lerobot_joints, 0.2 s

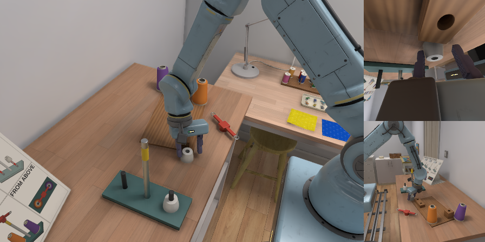R joints 18 46 13 117 -3 38 26, 465 -15 27, -22 26 -94, -76 -65 0, 50. Torso joints 511. Camera 279 465 587, 28 -70 -65, -91 -41 6
{"j1.pos": 18.4, "j2.pos": 46.0, "j3.pos": 13.2, "j4.pos": 116.8, "j5.pos": -3.0, "j6.pos": 38.4, "j7.pos": 25.6, "grip.pos": 70, "t1.pos": 511.2}

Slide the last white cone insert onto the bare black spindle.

{"j1.pos": 18.4, "j2.pos": 46.0, "j3.pos": 13.2, "j4.pos": 116.7, "j5.pos": -3.0, "j6.pos": 38.4, "j7.pos": 25.6, "grip.pos": 43, "t1.pos": 511.2}
